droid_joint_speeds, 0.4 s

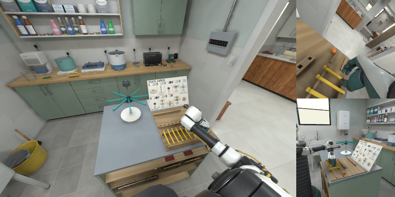R joints -7 49 103 14 -106 104, 309 -560 77, -5 1 -100, -20 -98 0, 16, tips 15 31 125, 23 62 125, 6 62 125, -10 40 66, -21 39 59. Torso joints 455. Base. Camera 68 -44 692, 72 -34 -60, -43 -90 0

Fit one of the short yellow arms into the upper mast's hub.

[0.06, -0.20, -0.21, -0.21, 0.13, -0.09, 0.83, 0.000, 0.000, 0.000, 0.000, 0.000, 0.000, 0.000, 0.000, 0.000, 0.000, 0.000, 0.000, 0.000, 0.000, 0.000, 0.000, 0.000, 0.000, 0.000]
